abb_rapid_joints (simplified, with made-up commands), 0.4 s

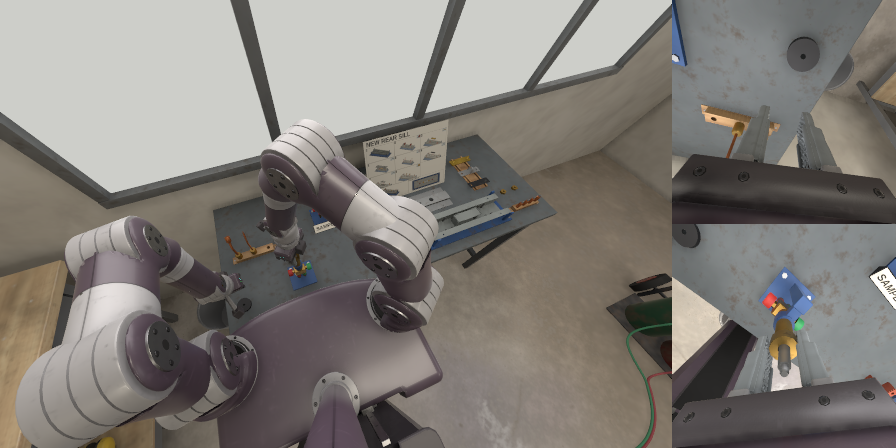R joints -36 23 33 108 0 16 164, 320 0 1023, 0 0 -100, 78 -62 0, 30. L joints 8 5 83 94 -1 -19 0, 324 225 935, 29 4 -96, -13 99 0, 34. Torso joints 867. Base. Camera 5 -23 1726, 47 -18 -86, -36 -93 0
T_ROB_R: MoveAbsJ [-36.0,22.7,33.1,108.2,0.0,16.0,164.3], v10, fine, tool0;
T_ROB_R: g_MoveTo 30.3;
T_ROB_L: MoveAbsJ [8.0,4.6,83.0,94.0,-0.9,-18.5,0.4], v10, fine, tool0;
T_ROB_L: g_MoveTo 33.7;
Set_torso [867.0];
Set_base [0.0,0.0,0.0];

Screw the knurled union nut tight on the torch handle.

T_ROB_R: MoveAbsJ [-36.0,22.7,33.0,108.2,0.0,16.2,164.0], v10, fine, tool0;
T_ROB_R: g_MoveTo 51.3;
